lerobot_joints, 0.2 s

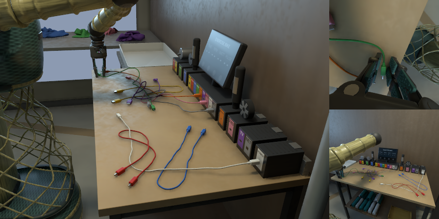R joints 103 11 66 127 -93 -65 -163, 438 125 21, 0 0 -100, -99 -11 0, 23. Torso joints 660. Base. Camera 565 -1401 523, 13 89 -43, 99 -13 2
{"j1.pos": 102.5, "j2.pos": 11.1, "j3.pos": 65.7, "j4.pos": 126.5, "j5.pos": -92.8, "j6.pos": -65.2, "j7.pos": -162.8, "grip.pos": 21, "t1.pos": 659.7, "forward.pos": 0.0, "left.pos": 0.0, "turn_left.pos": 0.0}

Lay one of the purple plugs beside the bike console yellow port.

{"j1.pos": 103.2, "j2.pos": 11.3, "j3.pos": 66.2, "j4.pos": 126.8, "j5.pos": -91.9, "j6.pos": -65.4, "j7.pos": -163.0, "grip.pos": 21, "t1.pos": 659.9, "forward.pos": 0.1, "left.pos": 0.0, "turn_left.pos": 0.0}
